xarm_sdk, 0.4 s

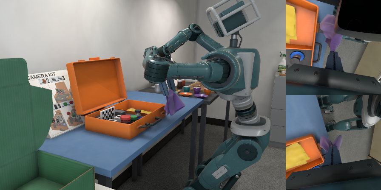R 299 117 165, -34 10 -93, -94 -2 34, 3. L 294 216 165, -35 -8 -93, -93 -2 36, 2. Base. Camera -187 1334 417, 47 -86 -21, -88 -48 1
right.set_servo_cartesian([298.6, 117.0, 165.2, 160.0, 6.0, -90.7])
right.set_gripper_position(26)
left.set_servo_cartesian([293.9, 216.4, 164.6, 159.1, -3.7, -87.4])
left.set_gripper_position(18)
base.move(0.0, 0.0, 0.0)

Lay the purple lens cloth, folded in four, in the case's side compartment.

right.set_servo_cartesian([330.5, 117.0, 155.8, 157.4, 6.1, -91.0])
right.set_gripper_position(32)
left.set_servo_cartesian([325.6, 216.9, 155.8, 156.2, -3.9, -87.1])
left.set_gripper_position(26)
